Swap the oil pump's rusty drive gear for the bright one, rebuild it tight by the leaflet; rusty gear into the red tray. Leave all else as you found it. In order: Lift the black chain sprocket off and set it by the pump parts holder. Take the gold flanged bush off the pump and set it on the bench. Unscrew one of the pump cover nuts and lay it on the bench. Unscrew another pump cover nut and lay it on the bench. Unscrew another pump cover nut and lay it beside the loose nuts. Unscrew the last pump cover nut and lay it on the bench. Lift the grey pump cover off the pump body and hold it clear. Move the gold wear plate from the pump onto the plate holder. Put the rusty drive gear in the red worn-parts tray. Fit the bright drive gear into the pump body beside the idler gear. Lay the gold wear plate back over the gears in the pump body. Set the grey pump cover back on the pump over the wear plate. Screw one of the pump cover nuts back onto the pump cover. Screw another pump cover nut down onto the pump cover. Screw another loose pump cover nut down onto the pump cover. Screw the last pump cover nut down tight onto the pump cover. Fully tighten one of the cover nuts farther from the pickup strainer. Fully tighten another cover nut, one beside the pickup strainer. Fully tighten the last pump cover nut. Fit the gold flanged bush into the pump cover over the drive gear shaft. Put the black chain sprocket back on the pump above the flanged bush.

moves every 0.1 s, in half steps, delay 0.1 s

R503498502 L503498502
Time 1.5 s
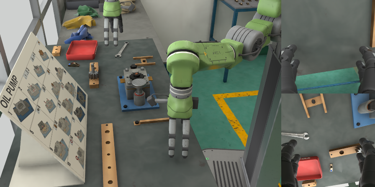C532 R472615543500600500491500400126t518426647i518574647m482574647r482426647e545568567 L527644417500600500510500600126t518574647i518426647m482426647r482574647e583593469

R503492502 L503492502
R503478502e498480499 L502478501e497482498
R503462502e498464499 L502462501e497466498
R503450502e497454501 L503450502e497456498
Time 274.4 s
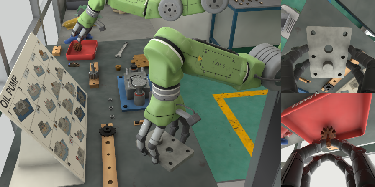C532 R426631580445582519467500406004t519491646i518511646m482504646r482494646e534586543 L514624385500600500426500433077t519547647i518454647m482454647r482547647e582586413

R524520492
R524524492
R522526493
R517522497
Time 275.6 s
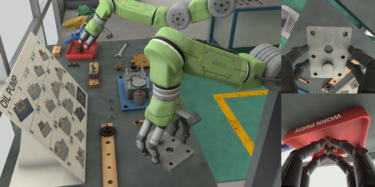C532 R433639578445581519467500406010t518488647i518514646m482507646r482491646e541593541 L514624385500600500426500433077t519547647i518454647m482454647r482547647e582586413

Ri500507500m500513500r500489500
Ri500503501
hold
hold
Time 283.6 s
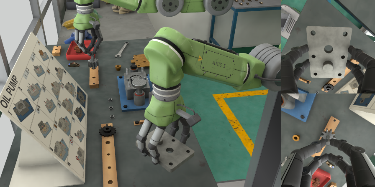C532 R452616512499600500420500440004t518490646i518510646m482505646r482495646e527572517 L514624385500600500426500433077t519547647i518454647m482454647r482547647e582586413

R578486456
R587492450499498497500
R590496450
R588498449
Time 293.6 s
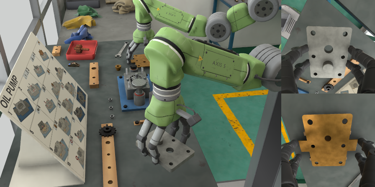C532 R503647553499599511401500487117t518434646i518567646m482566647r482434647e577601527 L514624385500600500426500433077t519547647i518454647m482454647r482547647e582586413

Rt500496501i500501501m500489500r500511500
Rm500489500r500511500
Rm500489499r500511499
Rm500489500r500511500
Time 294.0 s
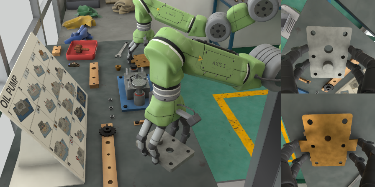C532 R503647553499599511401500487121t518431647i518568646m482553647r482447647e577601527 L514624385500600500426500433077t519547647i518454647m482454647r482547647e582586413

Rt500508501i500491502m500496501r500504501
Rt500517502i500479503m500486500r500513500
Rt500523502i500469502m500476498r500523498
Rt500522502i500468502m500474497r500526497
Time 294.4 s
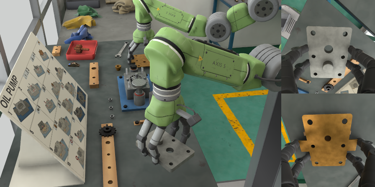C532 R503646553499599511401500487116t518434647i518566647m482548647r482452647e577601527 L514624385500600500426500433077t519547647i518454647m482454647r482547647e582586413

hold
Rr500524498
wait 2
R502496501
R502492501
R502482501
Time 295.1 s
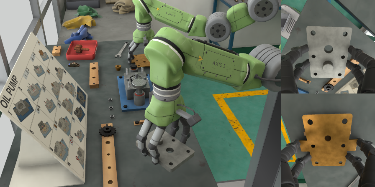C532 R503646553499599511401501487114t518435647i518565647m482547647r482453647e577601527 L514624385500600500426500433077t519547647i518454647m482454647r482547647e582586413

R502470501
R504458501m500481498r500518498
R503444499m500483498r500517498
R501436491
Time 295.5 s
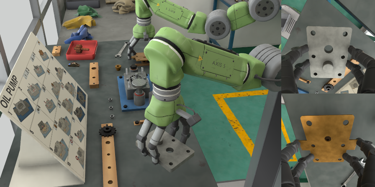C532 R503640553499599511401500487114t518435647i518565647m482540647r482459647e576599527 L514624385500600500426500433077t519547647i518454647m482454647r482547647e582586413

R498438482
R494446467
R490456450
R488466436
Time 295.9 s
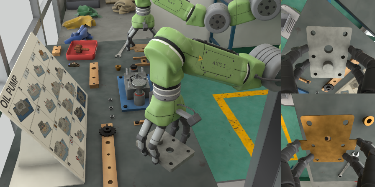C532 R502628548499599511401500487114t518435647i518565647m482541647r482459647e574592526 L515624385500600500426500433077t519547647i518454647m482454647r482547647e582586413

R488472429
R488480424
R489486423
R491490424
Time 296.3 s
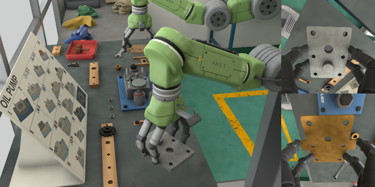C532 R499623530499599511401500487114t518435647i518565647m482541647r482459647e572588522 L514624385500600500426500433077t519547647i518454647m482454647r482547647e582586413

R491494424
R492496422
R493496421
R493498421
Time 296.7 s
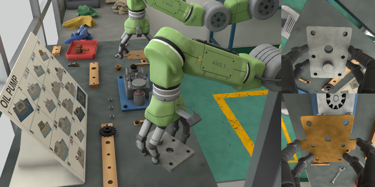C532 R497622516499599511401501487114t518435647i518565647m482541647r482459647e569587519 L514624385500600500426500433077t519547647i518454647m482454647r482547647e582586413

R494498423e484492477
R494498431e486488478
R497498437e486490478
R500500450e491496482
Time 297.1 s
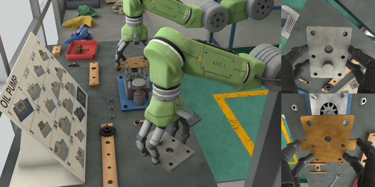C532 R494623498499599511401501487114t518435647i518565647m482541647r482459647e565585513 L514624384500600500426500433077t519547647i518454647m482454647r482547647e582586413

R505502460e495498487
R505500472e497502491
R506500480e497504493
R504498491e498502496
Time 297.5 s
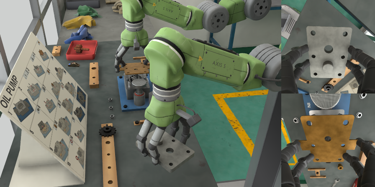C532 R495624491499599511401500487114t518435647i518565647m482541647r482459647e564585510 L514624384500600500426500433077t519547647i518454647m482454647r482547647e582586413

Re498500499
hold
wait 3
R503498502
hold
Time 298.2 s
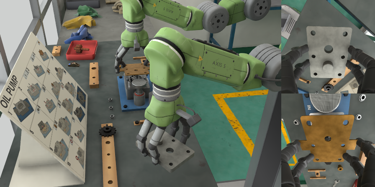C532 R495624490499599511401500487114t518435647i518565647m482541647r482459647e564586510 L514624384500600500426500433077t519547647i518454647m482454647r482547647e582586413

hold
R503496502
hold
R503496502502500501500
R503496499518500502500
R505498496533500505500
R505500496525498505500
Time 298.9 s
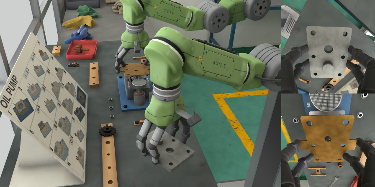C532 R495624491498598519401500487114t518435647i518565647m482541647r482459647e564585509 L514624385500600500426500433077t519547647i518454647m482454647r482547647e582586413

R506504499
R503506502t500523502r500517497
R503506502
R502508504e497500498
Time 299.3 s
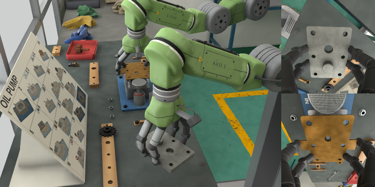C532 R495625490496596527401500486114t518435647i518565647m482541647r482459647e565585507 L514624384500600500426500433077t519547647i518454647m482454647r482547647e582586413

R503508502e498498499
R503508502e500500500
R503510499
R502510501
